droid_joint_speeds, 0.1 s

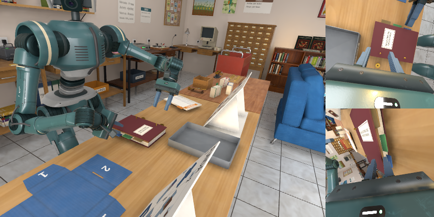R joints 4 20 -8 110 -106 90 26, 372 -95 53, 0 82 -57, -1 -57 -82, 20. L joints 64 34 -63 94 -92 79 -39, 487 65 140, -1 -50 -87, -100 1 0, 51. Torso joints 399. Base. Camera 893 -672 493, -43 81 -40, 86 50 8

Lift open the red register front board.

[-0.05, -0.02, -0.02, -0.03, -0.04, -0.07, -0.09, 0.82, 0.00, 0.00, 0.00, 0.00, 0.00, 0.00, 0.00, 0.54, 0.000, 0.000, 0.000, 0.00]
